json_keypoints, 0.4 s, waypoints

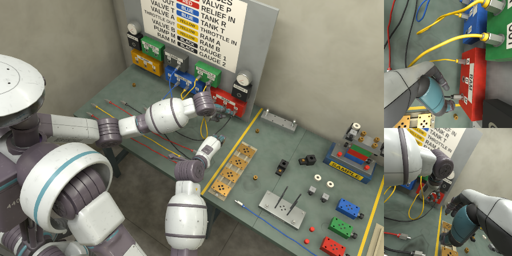R 564 -352 968, 45 4 -89, 89 -10 44, 59, tips 22 20 153, 34 98 155, 9 100 154. L 811 -287 915, 67 -56 -48, 11 -56 82, 19, tips 22 -31 153, 23 -85 154, 9 -55 85. Base. Camera -68 -651 2067, 50 32 -80, 56 -83 2
{"right": {"points": [510.0, -357.2, 1075.1, 528.7, -347.9, 950.4, 599.2, -356.1, 985.5], "thumb": [21.7, 19.6, 153.3], "index": [33.5, 98.3, 154.7], "middle": [8.9, 100.0, 154.3]}, "left": {"points": [730.9, -219.5, 972.5, 813.5, -298.2, 930.6, 809.2, -276.4, 899.1], "thumb": [21.8, -31.0, 153.1], "index": [22.7, -84.6, 154.2], "middle": [8.5, -55.4, 84.7]}, "base": [0.0, 0.0, 0.000]}

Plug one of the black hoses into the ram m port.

{"right": {"points": [522.5, -366.4, 1069.5, 560.1, -337.7, 955.0, 610.8, -360.4, 982.7], "thumb": [21.7, 26.5, 153.3], "index": [33.5, 87.4, 154.7], "middle": [8.9, 89.1, 154.3]}, "left": {"points": [672.4, -169.8, 995.6, 730.8, -269.2, 957.7, 733.0, -250.1, 927.7], "thumb": [21.6, -31.7, 153.4], "index": [22.7, -83.0, 154.7], "middle": [8.5, -54.9, 91.1]}, "base": [0.2, 0.0, 0.000]}
